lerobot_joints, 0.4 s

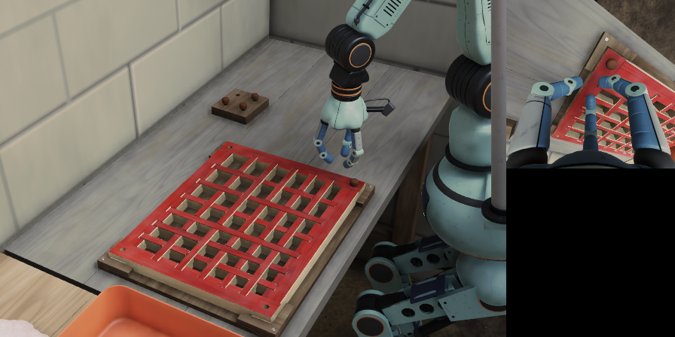R joints -36 -5 137 -10 39 -35, 220 171 82, 0 0 -100, 18 98 0, 29, tips 0 -23 147, 19 11 146, -19 11 147. Torso joints 166. Base. Camera 24 1354 889, 26 -78 -58, -95 -31 0
{"j1.pos": -36.5, "j2.pos": -4.5, "j3.pos": 137.2, "j4.pos": -10.3, "j5.pos": 39.1, "j6.pos": -35.5, "grip.pos": 20, "thumb_x.pos": 0.0, "thumb_y.pos": -22.6, "thumb_z.pos": 146.7, "index_x.pos": 19.2, "index_y.pos": 11.0, "index_z.pos": 146.4, "middle_x.pos": -19.2, "middle_y.pos": 11.2, "middle_z.pos": 146.9, "t1.pos": 165.5, "forward.pos": 0.0, "left.pos": 0.0, "turn_left.pos": 0.0}

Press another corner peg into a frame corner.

{"j1.pos": -20.0, "j2.pos": 0.5, "j3.pos": 127.9, "j4.pos": -6.1, "j5.pos": 41.5, "j6.pos": -55.3, "grip.pos": 22, "thumb_x.pos": 0.0, "thumb_y.pos": -22.7, "thumb_z.pos": 146.5, "index_x.pos": 20.7, "index_y.pos": 12.1, "index_z.pos": 146.9, "middle_x.pos": -19.7, "middle_y.pos": 11.5, "middle_z.pos": 146.7, "t1.pos": 165.6, "forward.pos": 0.1, "left.pos": 0.1, "turn_left.pos": 0.0}
